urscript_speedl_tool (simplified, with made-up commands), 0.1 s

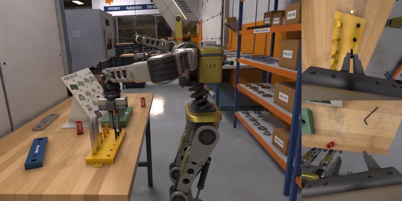R -88 200 1590, 0 100 0, -27 0 96, 66. L -163 336 897, 0 100 0, 100 0 -7, 11. Base. Camera 1283, -1 25 97, 100 4 0

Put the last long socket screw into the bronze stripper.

right: speedl(in_tool([0.000, 0.000, 0.000, 0.00, 0.00, 0.00]), a=5)
right: rq_move(102)
left: speedl(in_tool([0.126, -0.026, -0.107, 0.00, 0.00, 0.00]), a=5)
left: rq_move(255)
set_base([0.000, 0.000, 0.00])
